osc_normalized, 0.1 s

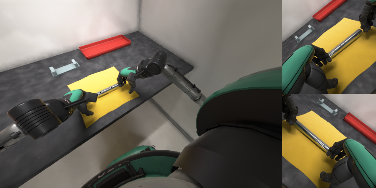R 414 -135 909, -2 19 -98, 93 37 5, 45, tips 15 17 124, 21 77 125, 4 77 126, -12 78 122, -28 80 109. L 386 41 912, 4 -18 -98, -100 8 -5, 47, tips 15 -16 124, 21 -78 125, 4 -78 125, -12 -78 121, -27 -80 109. Base. Camera 116 -38 1299, 49 -31 -82, -47 -88 5

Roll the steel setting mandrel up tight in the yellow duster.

[0.000, 0.000, 0.000, 0.000, 0.000, 0.000, 0.05, 0.000, 0.000, 0.000, 0.000, 0.000, 0.000, 0.000, 0.000, 0.000, 0.000, 0.000, 0.000, 0.000, 0.000, 0.000, 0.000, 0.000, 0.000, 0.000, 0.000, 0.000, 0.03, 0.000, 0.000, 0.000, 0.000, 0.000, 0.000, 0.000, 0.000, 0.000, 0.000, 0.000, 0.000, 0.000, 0.000, 0.000, 0.000, 0.000, 0.000]
